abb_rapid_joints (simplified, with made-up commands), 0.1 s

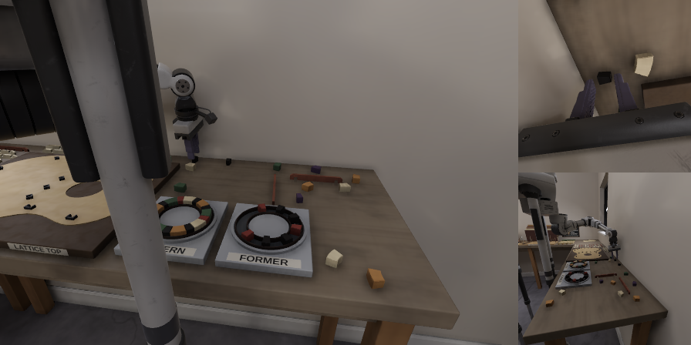R joints -35 103 104 118 93 68 26, 675 -166 895, 15 -4 -99, -93 32 -15, 29. Torso joints 673. Base. Camera -157 -253 1220, 89 -14 -44, -14 -99 2
MoveAbsJ [-35.3,102.7,103.8,117.6,93.3,68.3,26.1], v10, fine, tool0;
g_MoveTo 29.5;
Set_torso [672.9];
Set_base [0.0,0.0,0.0];

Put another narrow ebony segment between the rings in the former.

MoveAbsJ [-35.1,101.7,104.9,117.3,94.0,67.9,25.8], v80, fine, tool0;
